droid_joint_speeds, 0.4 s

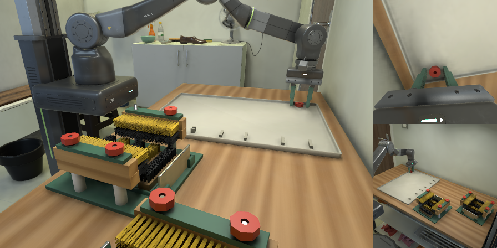R joints -17 79 27 0 73 112, 794 150 20, 0 0 -100, -100 10 0, 41. Torso joints 434. Base. Camera 693 -799 301, -30 88 -38, 95 32 -1

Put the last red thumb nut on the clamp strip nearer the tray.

[0.00, 0.00, 0.00, 0.00, 0.00, 0.00, 0.86, 0.000, 0.000, 0.000, 0.000]
